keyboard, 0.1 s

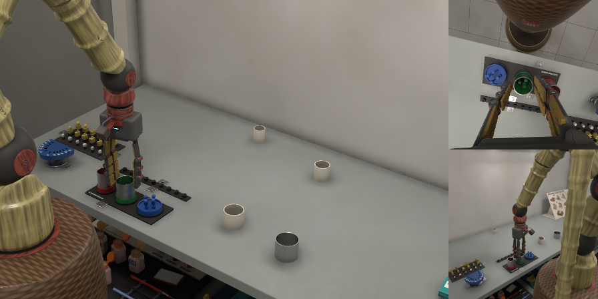R -243 993 1570, 0 100 -1, -93 0 37, 54. Base. Camera 1063, 0 50 86, 100 0 0

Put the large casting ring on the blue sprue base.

> r8
